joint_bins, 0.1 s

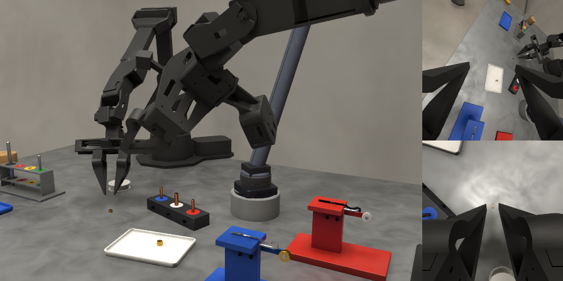R joints 56 7 122 15 26 151, 277 -112 47, 14 42 -90, 95 -31 1, 17. L joints 50 -35 135 7 29 -157, 261 209 227, 45 -63 -63, -50 -76 41, 66. Camera 340 694 321, -33 -92 -21, -94 33 -1

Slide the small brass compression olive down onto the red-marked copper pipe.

128 133 129 131 123 125 67 128 128 128 128 128 128 255
